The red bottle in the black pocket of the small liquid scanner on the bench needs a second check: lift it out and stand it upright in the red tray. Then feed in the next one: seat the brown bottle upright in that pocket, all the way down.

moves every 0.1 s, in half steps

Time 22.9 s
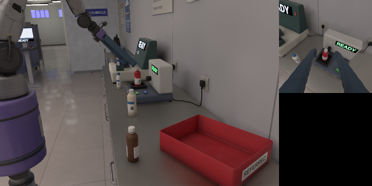C517 R480567643559571538554500416100e381402555

R534566521
R536570522
R536568522
R531560519
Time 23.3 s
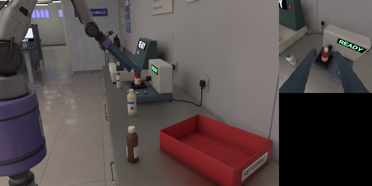C517 R488582648559572538554500416100e393412567

R525550514
R517536511
R512526507
R506512505
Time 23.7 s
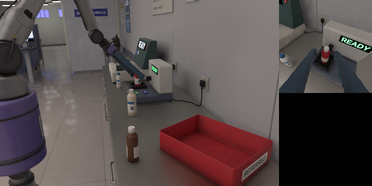C517 R493591651559571538554500416100e399419573

hold
hold
R497496498500500500460
R498496499500500500460
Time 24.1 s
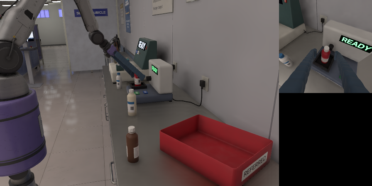C517 R493592651559571538554500416098e400420574

R498496499500500500460
R498496499500500500460
hold
hold
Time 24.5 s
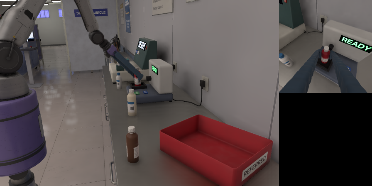C517 R493592651559571538554500416044e400420574

R498494499
R498480499
R500460500
R498440499500500500490
